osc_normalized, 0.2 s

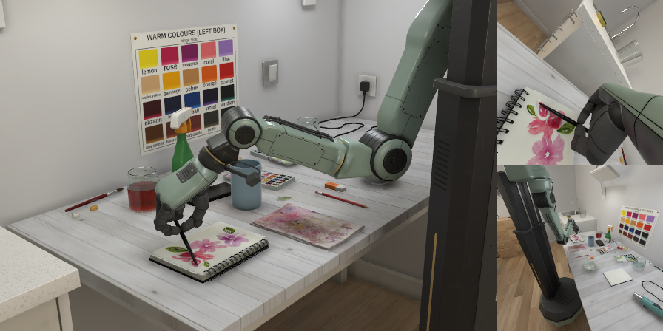R 77 615 61, 33 8 -94, -24 97 0, 0, tips 22 43 128, 25 64 131, 8 53 82, -14 49 73. Base. Camera -1018 731 557, 92 -23 -31, -25 -97 -2

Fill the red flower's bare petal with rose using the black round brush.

[0.049, -0.040, 0.005, 0.000, 0.000, 0.000, 1.00, 0.000, 0.000, 0.000, 0.000, 0.000, 0.000, 0.000, 0.000, 0.000, 0.000, 0.000, 0.000, 0.000, 0.000, 0.000]
